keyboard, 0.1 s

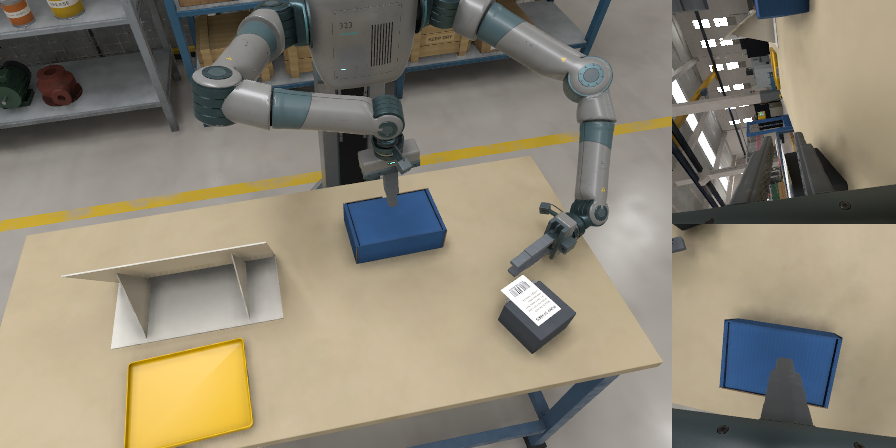R 105 876 776, 10 99 2, -97 11 -20, 0. L 406 994 652, -82 12 -55, 10 99 7, 29. Base. Camera 1068, -3 78 63, 100 4 0

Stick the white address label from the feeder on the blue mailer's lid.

L> d1 s8
